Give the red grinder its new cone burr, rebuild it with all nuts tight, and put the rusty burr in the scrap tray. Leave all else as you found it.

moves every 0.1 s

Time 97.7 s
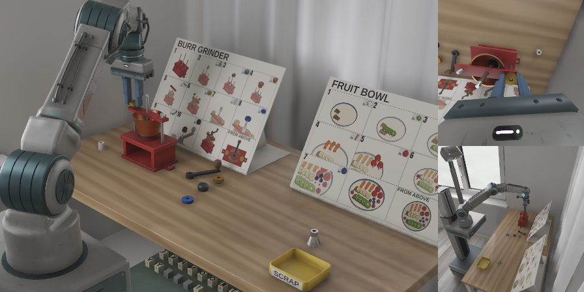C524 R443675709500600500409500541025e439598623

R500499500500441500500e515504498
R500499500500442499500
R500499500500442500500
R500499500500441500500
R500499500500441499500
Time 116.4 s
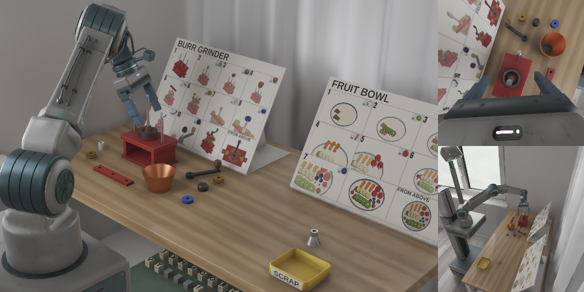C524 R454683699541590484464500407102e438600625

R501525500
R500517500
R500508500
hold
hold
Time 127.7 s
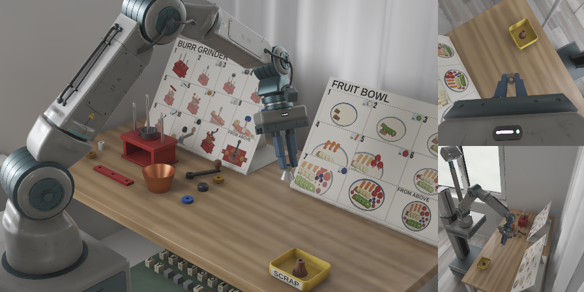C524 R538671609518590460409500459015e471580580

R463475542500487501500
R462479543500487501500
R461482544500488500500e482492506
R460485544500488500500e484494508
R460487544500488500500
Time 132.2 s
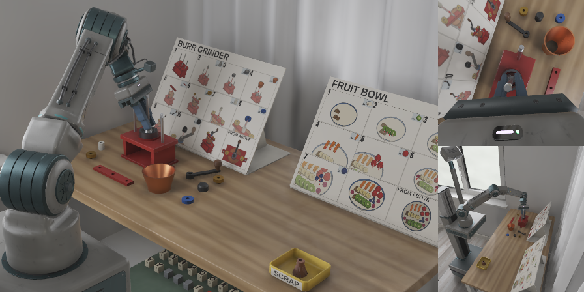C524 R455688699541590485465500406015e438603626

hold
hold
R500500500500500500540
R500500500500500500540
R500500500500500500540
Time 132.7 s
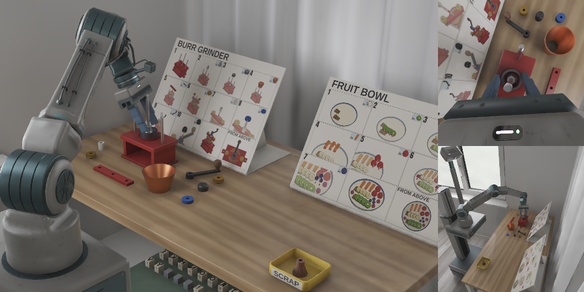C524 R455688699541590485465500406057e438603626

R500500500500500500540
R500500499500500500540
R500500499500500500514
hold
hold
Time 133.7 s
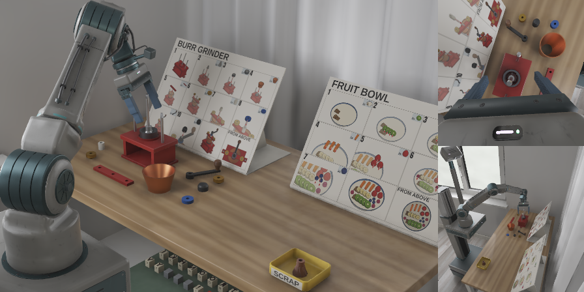C524 R454677698539591486465500406101e438598624

R505461474503503508500
R509470460504503510500
R511485450504503510500
R511501446503503509500
R511513447504503510500e515473455
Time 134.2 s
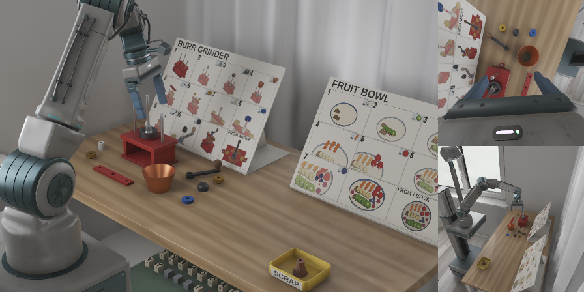C524 R460668674522597491460500409101e445578601

R510525452504503511500e516482463
R508537459505504511500e517492474
R505545471505504510500
R503546482504503509500
R501540490503502507500
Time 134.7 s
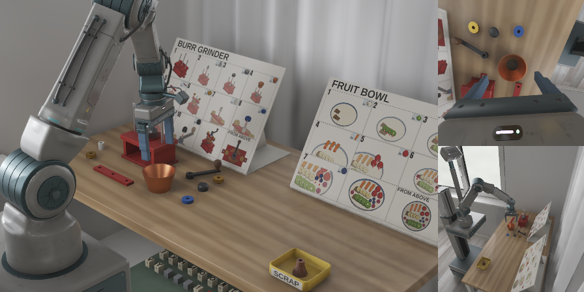C524 R463689658504600498454500411101e455575590

R500529496502501505500
R499518499
R500510500501500501500
R500505500
hold
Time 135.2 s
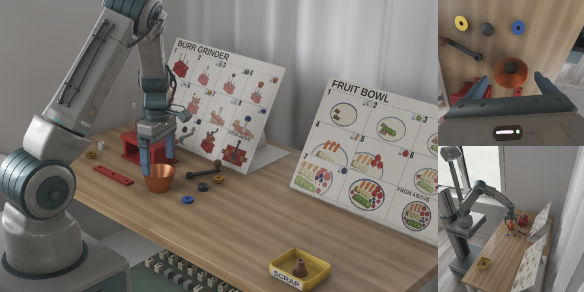C524 R463697657500600500453500411101e460579592

hold
hold
R500505500
R500510500
R500513500
R500512499
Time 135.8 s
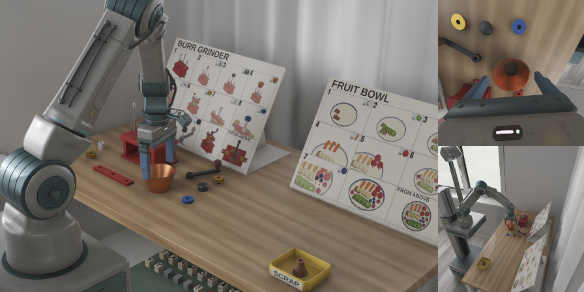C524 R463700657500600500454500411101e460580594

R500511500
R500509500
R500506500
hold
hold
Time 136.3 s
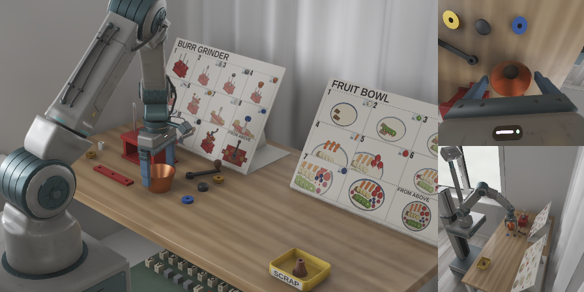C524 R463704657500600500454500411101e461582596

hold
R500499500500500500476
hold
hold
hold
R500495500
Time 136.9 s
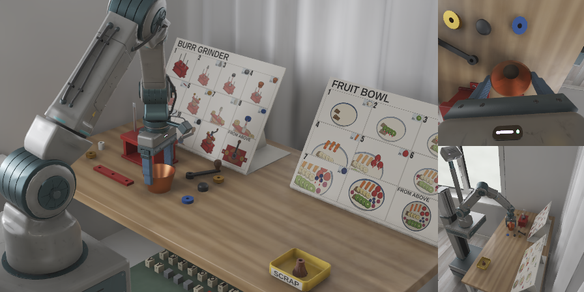C524 R463704657500600500454500411084e461582596

R500486500500501500492
R500472501
R500457502
R499448504500501500500
R498443508
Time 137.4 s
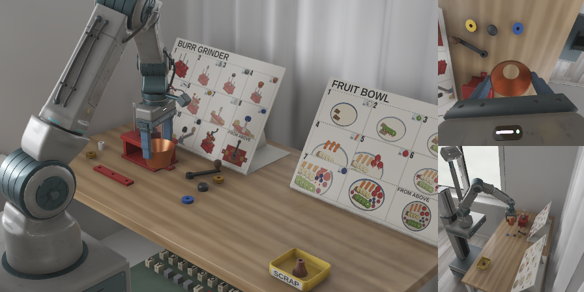C524 R463684659500600500452500412084e457575588

R497443513500501501500
R496444519500502501500
R494449526500502500500
R492454534
R490462542500501500500
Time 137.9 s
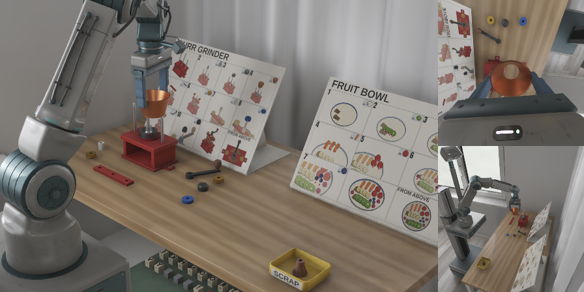C524 R459656672500600500450500413084e451572587

R489471549500502500500
R489482552500502500500
R489492550
R492500540501501500500
R494506526
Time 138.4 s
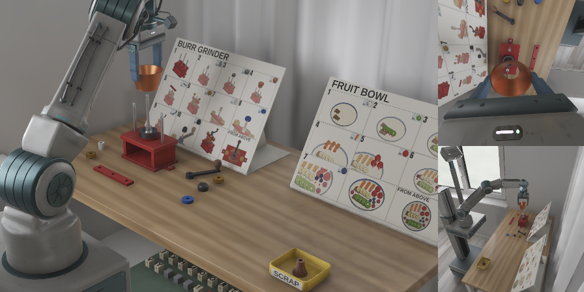C524 R453650697500600500448499415084e450585608

R497507514
R499506506
hold
hold
hold
R500500500
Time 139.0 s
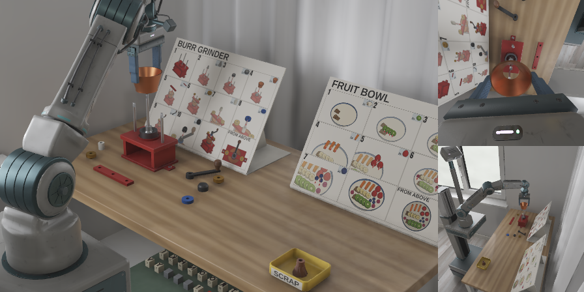C524 R453652699500600500447500415084e449589611

hold
R500504500
R500511499
R500520499
R500528500
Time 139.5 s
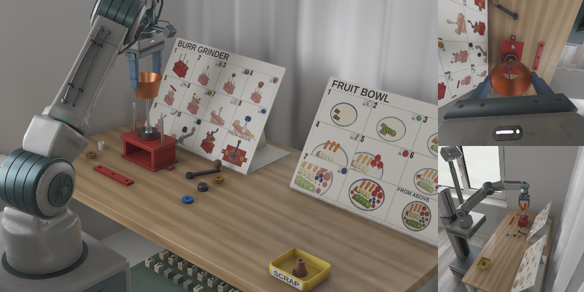C524 R453658699500600500448500415084e450589612

R500532500
R501533500
R501533500
R500532500
R499527500
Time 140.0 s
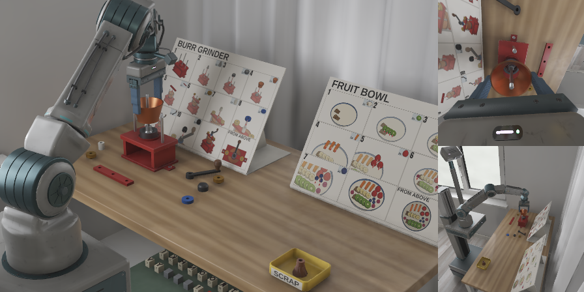C524 R453676700500600500447500415084e452594614

R500519500
R500512499
R500509499
R500506500
R500503500
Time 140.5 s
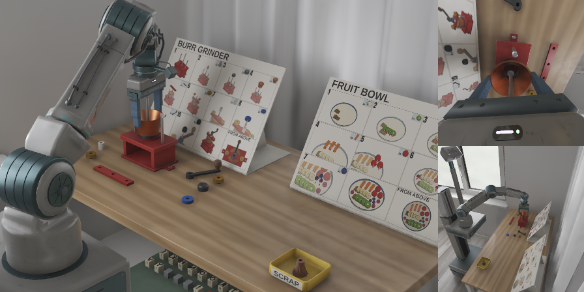C524 R453683700500600500447500415084e453596616

hold
hold
R500499500
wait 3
R500500500500500500518
hold
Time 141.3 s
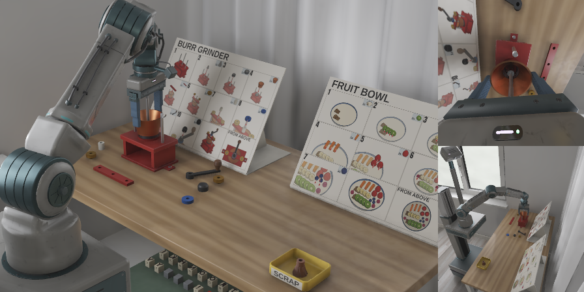C524 R453683700500600500447500415100e453596616

hold
hold
R500497500
R501489499
R500477499500501500500
R499463498500502500500
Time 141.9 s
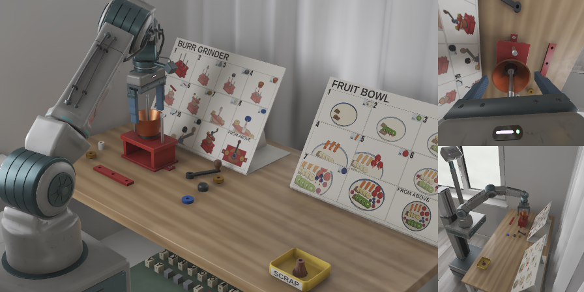C524 R453678699500600500447500415102e452594615

R495453495500503500500
R489450487500503500500
R481458478500503500500
R472478467500504500500
R468502461499504500500
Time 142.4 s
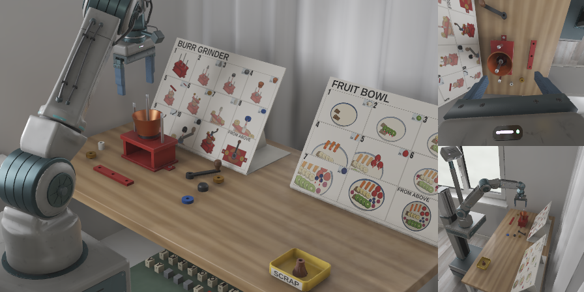C524 R445657690500600501442501419102e446580603

R470524464499504500500
R475540471499504500500
R482550479500504500500
R488554485500504501500
R492557490500503501500
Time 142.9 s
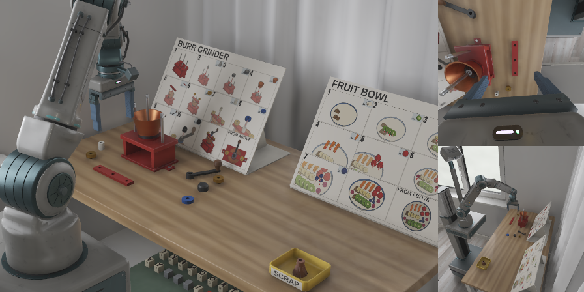C524 R433679675500600500436500423102e443576599

R495556494500503500500
R496552496500503500500
R498543498500503500500
R499531499
R500519499
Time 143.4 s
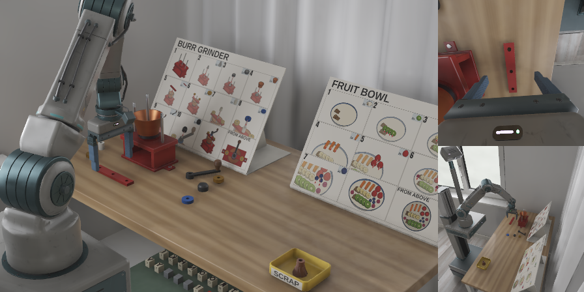C524 R431704673500600500432500427102e444585610

R500511499
R500505500
R500502500
R500500500500501500500
hold
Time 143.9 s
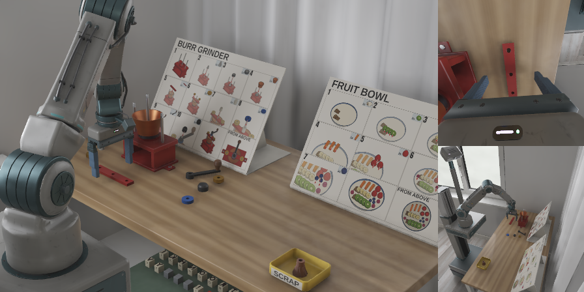C524 R431707673500600500432500427102e444586612

R500500500
R500502500500500500460
R501506500500500500460
R501510500500500500460
R500511500500500500466
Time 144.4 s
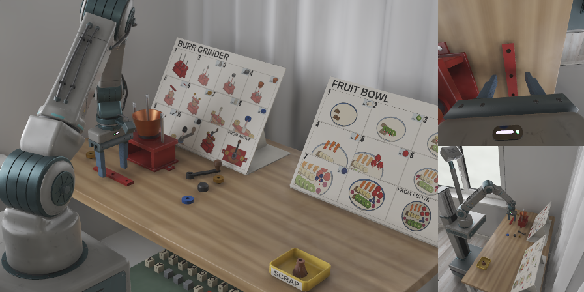C524 R431710673500600500431500427062e444588613

R500508500
hold
hold
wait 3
R500500500500500500480
hold
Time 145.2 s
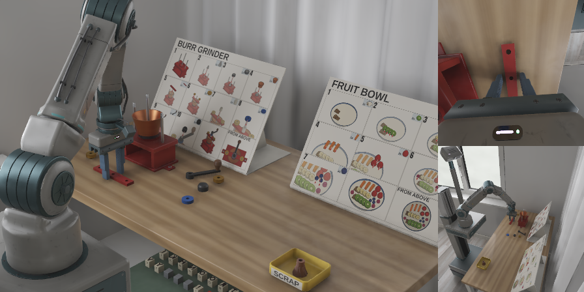C524 R431712673500600500432500427035e444589614

hold
hold
R500497500
R500489500
R500477500500500500490
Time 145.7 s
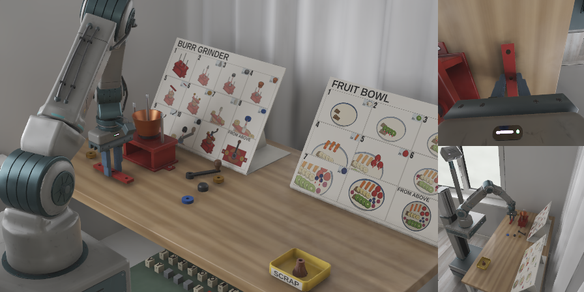C524 R431709673500600500432500427024e444588613

R501463500
R502453502
R504448504
R505446506
R507446509
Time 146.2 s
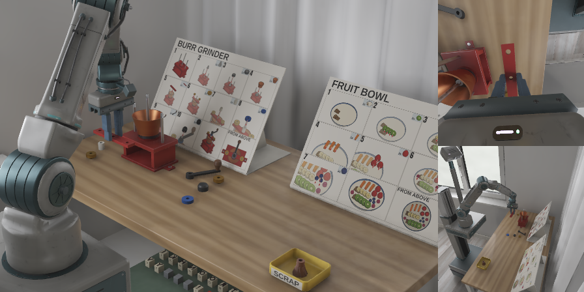C524 R433682675500600500432500427024e443578602

R511447512
R516451518
R520456524
R526464530
R529475534
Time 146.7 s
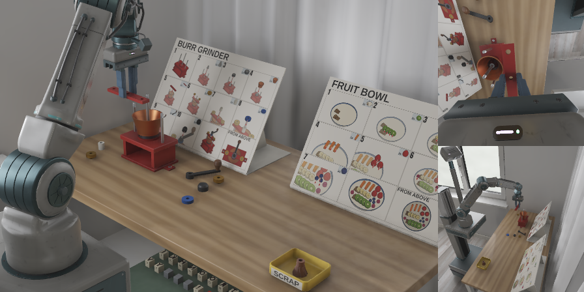C524 R444659688500600500432500427024e444578602

R529487534
R524497528
R516505519
R509508510
R504507504
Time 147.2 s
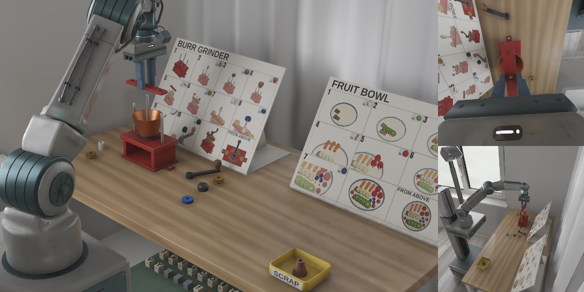C524 R453660699500600500431500427024e448589612

R501503501
hold
hold
R499504499
R499509499
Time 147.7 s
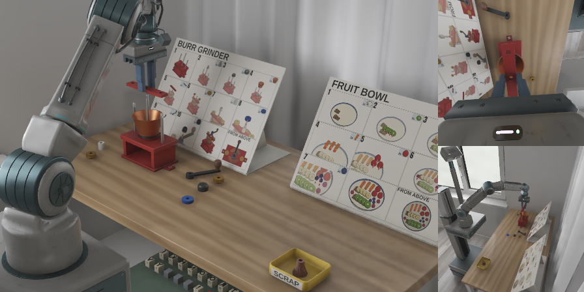C524 R453662699500600500432500427024e448589612

R500510500
R500507500e505503500
R500503500
hold
hold
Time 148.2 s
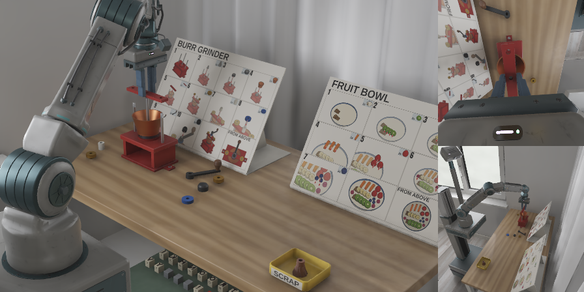C524 R453664699500600500431500427024e449590613

R500508500
R500517500
R500520500
R500518499
R500515499
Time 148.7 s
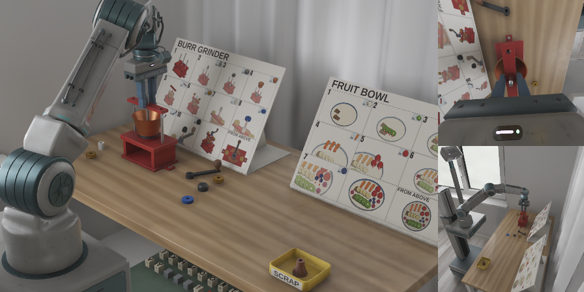C524 R453673699500600500432500427024e450592614

R500514500
R500513500
R500511500
R500506499
hold
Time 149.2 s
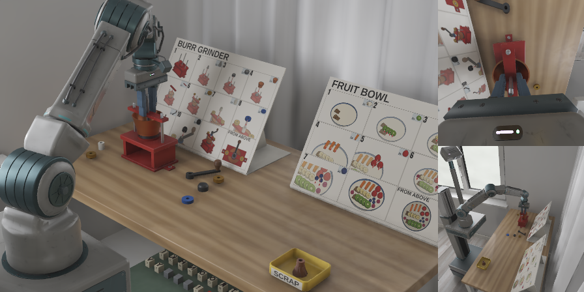C524 R453678699500600500432500427024e451594615

hold
hold
R500501500500500500514
hold
hold
hold
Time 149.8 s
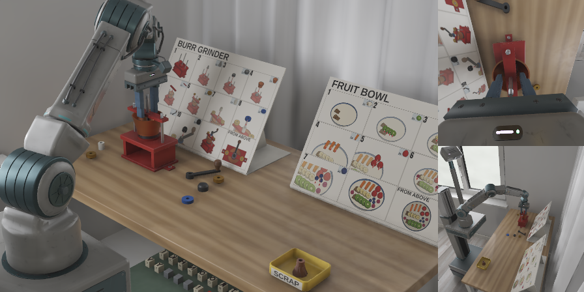C524 R453679699500600500432500427038e451594615

R500494500500499500500
R500485500500497500500
R497473500500490500500
R491462500500480500500
R476464502500473500500
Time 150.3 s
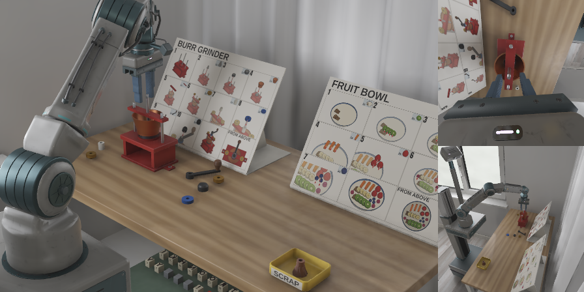C524 R450666700500600500449500414038e450591613

R457480503500470500500
R445499504500469500500
R443513505500467500500
R449525505500465500500
R457537504500464500500
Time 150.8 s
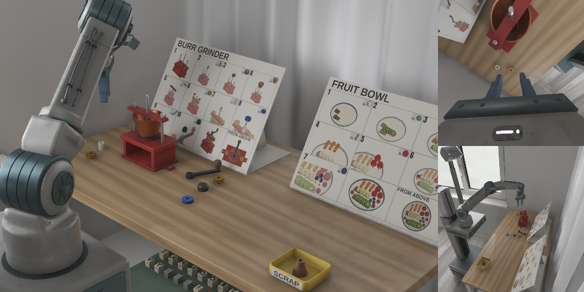C524 R422671702500600500509500400038e442591617

R467546503500464500500
R476553501500465500500
R484554501500467500500
R491551501500472500500
R496542500500478501500
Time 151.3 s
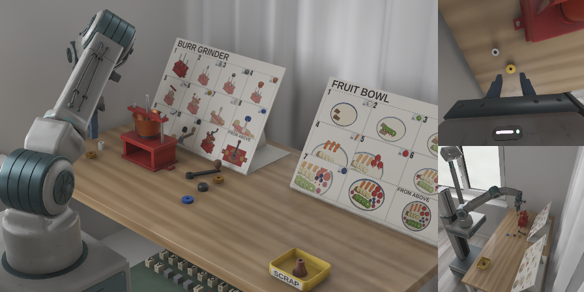C524 R412698702500600499564499423038e442604626

R498530500501485501500
R500518500501491500500
R500510499500496500500
R500505500500498500500
hold
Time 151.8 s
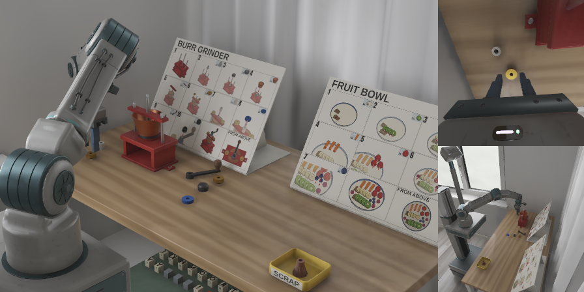C524 R412706702500600500573500432038e443610629

hold
hold
R501506499
R501512499e503508503
R500514500e503509503
R500511500
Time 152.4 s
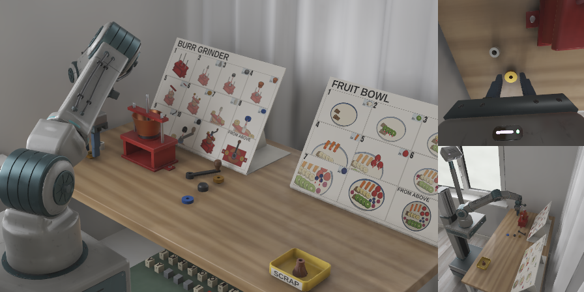C524 R412710702500600500573500432038e444612630

R500506500
hold
hold
hold
R500500500500500500479
hold
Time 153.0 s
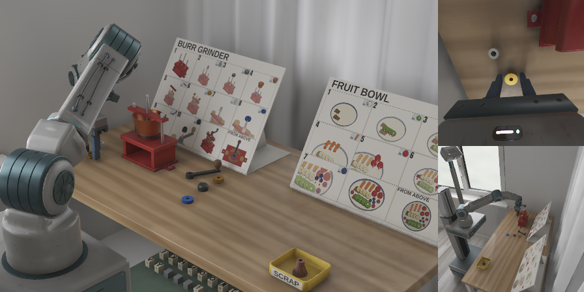C524 R412712702500600500573500432032e444613630

hold
hold
R500495500
R500487500
R501475500500498500500
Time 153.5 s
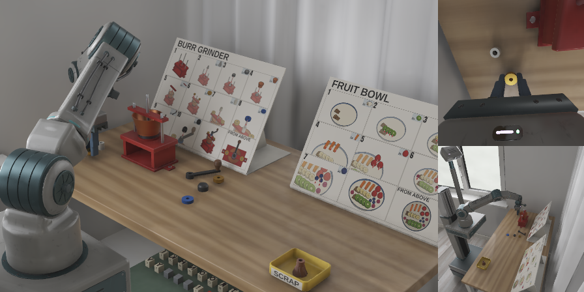C524 R412708702500600500573500432025e444612630

R502462500500496500500
R505452501500495500500
R508447501500495500500
R514447502500494500500
R520449503500493500500
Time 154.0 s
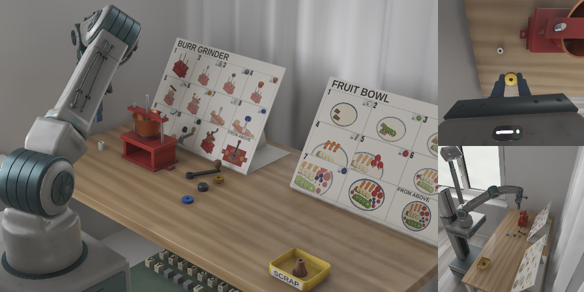C524 R417681703500600500580500440025e445601623

R528454506500493500500
R536460507500493500500
R540470508499493500500
R542481508500494500500
R535490507500496500500
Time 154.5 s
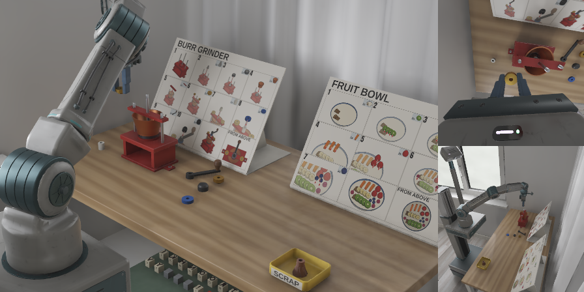C524 R437665708499600500587501450025e450600620

R525495505500497499500
R515498503
R508500501
R505500500500500500500
hold
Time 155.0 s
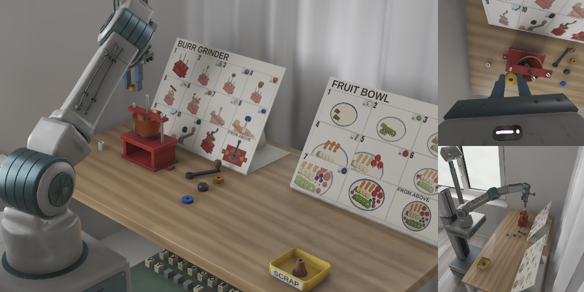C524 R443664709500600500588500452025e452602621

hold
hold
R499507500
R499515500
R500519500
R500518500
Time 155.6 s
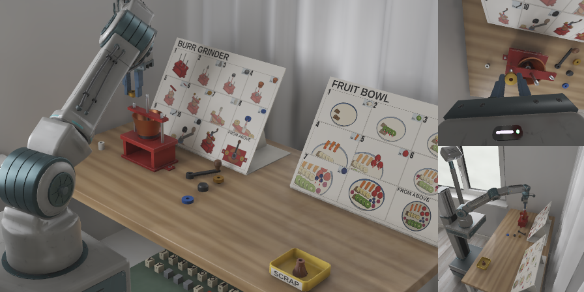C524 R443669709500600500588500452025e453603622

R500515500
R500511500e505506501
hold
hold
R500499500
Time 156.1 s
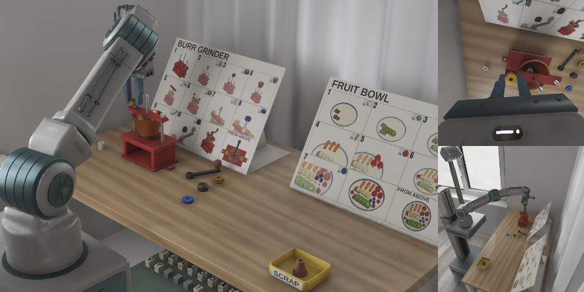C524 R443674709500600500588500452025e454605622

hold
hold
R500503499
R500505499500504500500
R500504500500524500500
R500501499500547500500
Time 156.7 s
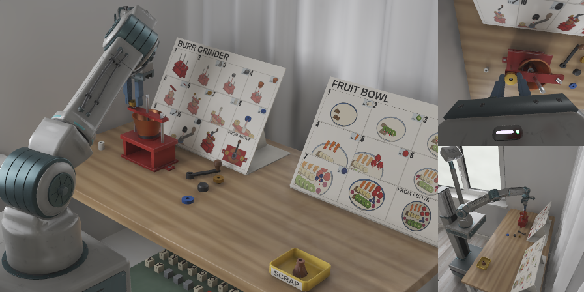C524 R443675709500600500580500440025e454605622

R500501499500557500500
R500501499500559500500
R499501499500559500500
R499501499500559500500
R499501499500559500500
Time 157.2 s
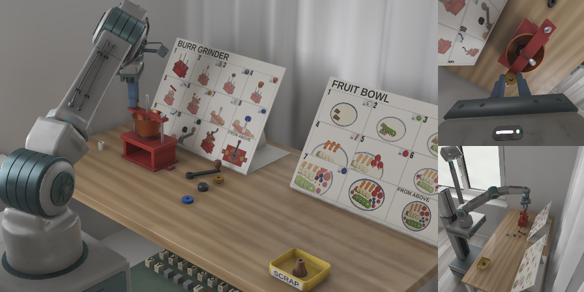C524 R443675709500600500483500401025e448601622

R499501500500559501500
R499501500500559501500
R499501500500559500500e492496500
R499501500500559500500
R499501500500559500500
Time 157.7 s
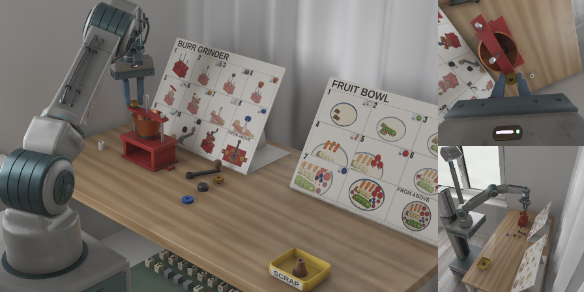C524 R443675709500600500404500472025e442599623

R499501500500559500500
R499501500501559500500
R499501500500559500500
R499501500500559500500
R499500500500559500500
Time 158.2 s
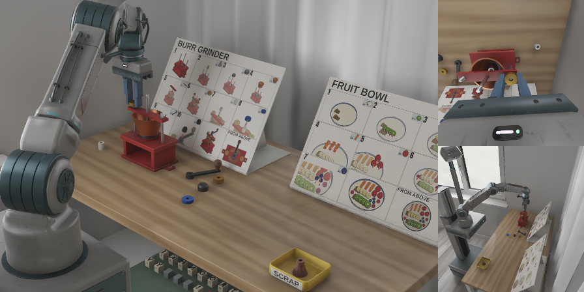C524 R443676709500600500432500573025e435597624

R499500500500559501500
R499500500501559500500
R500500500501559500500
R500500500501559501500
R500500500501555500500
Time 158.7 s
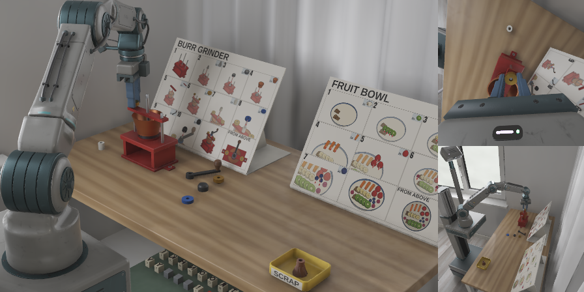C524 R443676709500600500536500593025e429597624

R499500500500534500500
R499500500500512500500
hold
hold
R499500500500500500512
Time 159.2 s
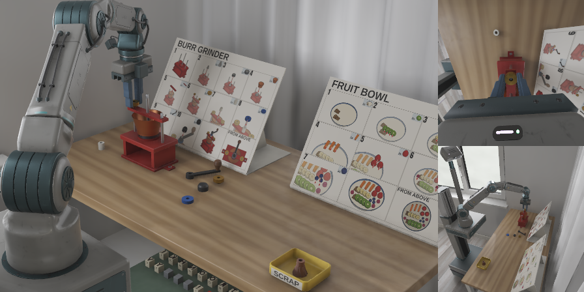C524 R443676709500600500563500578025e427597625

hold
hold
R501500500
R501500500500495500500
R501500500500476500500
